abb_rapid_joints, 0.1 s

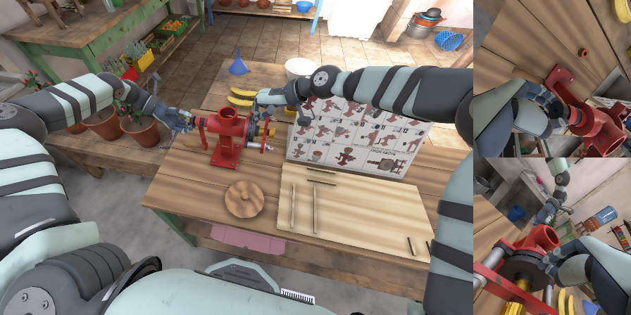R joints 132 2 18 80 -38 -27 -46, 544 48 221, 5 25 -97, 16 95 26, 0, tips 13 45 99, 22 40 104, 4 35 100, -8 34 51. L joints 114 55 46 73 32 -66 44, 537 265 171, 1 -100 0, -7 0 100, 22, tips 13 -22 104, 18 -58 105, 3 -56 105, -11 -52 102. Torso joints 685. Base. Camera 124 16 607, 56 13 -82, 23 -97 0
T_ROB_R: MoveAbsJ [131.9,2.2,18.3,80.3,-38.4,-27.5,-45.8], vmax, fine, tool0;
T_ROB_R: g_MoveTo 0.0;
T_ROB_R: Set_thumb [13.4,44.5,98.8];
T_ROB_R: Set_index [22.0,39.6,104.2];
T_ROB_R: Set_middle [4.1,35.2,99.7];
T_ROB_R: Set_ring [-8.4,34.2,51.3];
T_ROB_L: MoveAbsJ [114.4,55.2,46.5,72.8,31.5,-66.1,44.5], vmax, fine, tool0;
T_ROB_L: g_MoveTo 22.4;
T_ROB_L: Set_thumb [12.8,-22.1,104.1];
T_ROB_L: Set_index [18.3,-58.1,105.1];
T_ROB_L: Set_middle [3.3,-56.2,104.8];
T_ROB_L: Set_ring [-10.5,-51.6,102.2];
Set_torso [684.7];
Set_base [0.0,0.0,0.0];

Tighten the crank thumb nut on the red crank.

T_ROB_R: MoveAbsJ [131.0,1.9,18.1,80.0,-38.2,-27.4,-46.1], vmax, fine, tool0;
T_ROB_R: g_MoveTo 0.1;
T_ROB_R: Set_thumb [6.4,39.1,100.3];
T_ROB_R: Set_index [26.8,44.3,105.8];
T_ROB_R: Set_middle [3.1,41.0,103.2];
T_ROB_R: Set_ring [-8.4,34.2,51.7];
T_ROB_L: MoveAbsJ [113.9,62.3,49.5,81.0,24.3,-54.6,37.6], vmax, fine, tool0;
T_ROB_L: g_MoveTo 7.6;
T_ROB_L: Set_thumb [15.9,-50.9,92.3];
T_ROB_L: Set_index [17.1,-38.6,98.2];
T_ROB_L: Set_middle [3.3,-46.3,100.9];
